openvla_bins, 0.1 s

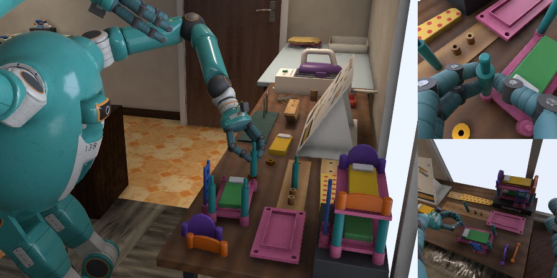R -93 -228 876, 86 41 31, 11 44 -89, 126, tips 0 -75 146, 12 74 147, -12 74 147. L 118 46 1218, 38 85 -38, -89 21 -41, 8, tips 0 12 143, 12 -14 146, -12 -13 146. Base. Camera 599, -1 -93 -37

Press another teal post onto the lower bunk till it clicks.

128 128 128 128 128 128 255 128 128 128 128 128 128 128 128 128 128 130 129 129 128 128 0 128 128 128 128 128 128 128 128 128 128 128 128
